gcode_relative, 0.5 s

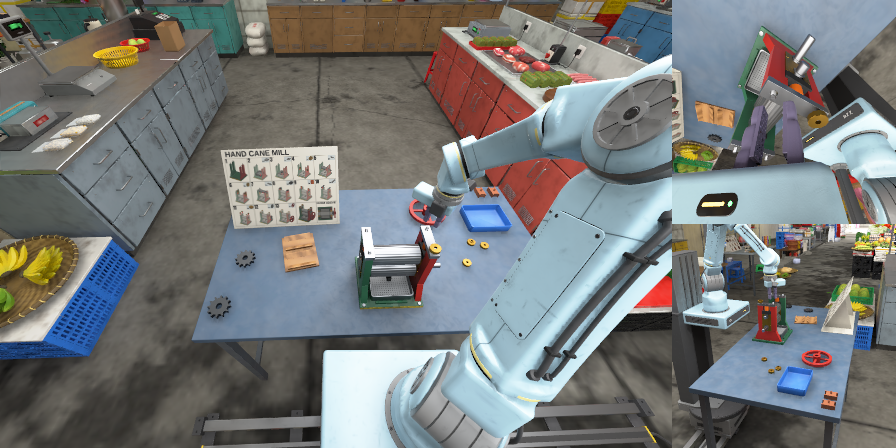R 460 -81 273, 0 0 -100, -68 -73 0, 19. Base. Head 0 49. Camera 18 184 779, 65 0 -76, 0 -100 0

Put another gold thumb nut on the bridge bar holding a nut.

G91 G1 X30.3 Y-53.0 Z-28.6 A-10.4 B1.2 C-12.7 S45.1
